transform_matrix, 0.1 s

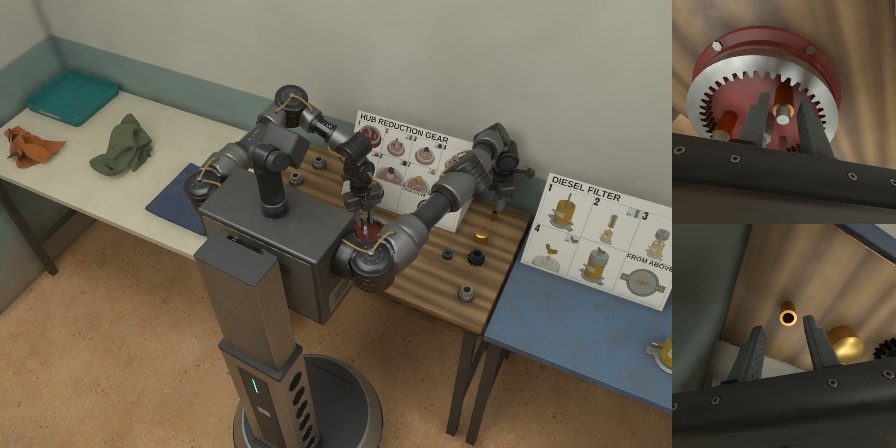R 691 -366 76, 0 0 -100, -74 -67 0, 41. L 425 -24 65, -9 -11 -99, 79 -61 0, 31. Base. Camera -710 -721 1565, 54 39 -75, 52 -85 -6
right matrix: 0.669 -0.743 0.002 0.691 -0.743 -0.669 -0.001 -0.366 0.002 -0.001 -1.000 0.076; gripper: 0.041
left matrix: 0.603 0.793 -0.087 0.425 0.785 -0.609 -0.114 -0.024 -0.143 0.001 -0.990 0.065; gripper: 0.031
base: 0.000 0.000 0.000

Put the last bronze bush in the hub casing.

right matrix: 0.669 -0.743 0.002 0.690 -0.743 -0.669 -0.001 -0.366 0.002 -0.001 -1.000 0.073
left matrix: 0.602 0.793 -0.087 0.424 0.785 -0.609 -0.114 -0.023 -0.143 0.000 -0.990 0.070
